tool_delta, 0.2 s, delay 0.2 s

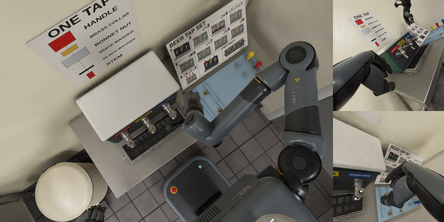R 80 1033 223, 0 100 1, 0 -1 100, 35, tips 16 20 124, 26 74 126, 6 69 124, -13 40 67. L -259 1130 -201, 6 84 53, -6 54 -84, 22, tips 17 -27 123, 25 -66 124, 6 -66 125, -14 -66 121. Base. Camera 2107, 0 98 19, 100 0 0

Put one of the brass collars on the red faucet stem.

R500500500500500500535t500468498i503531498m500474455r500500500 L500500500500500500501t500501500i500500500m500500500r500500500 B500500500
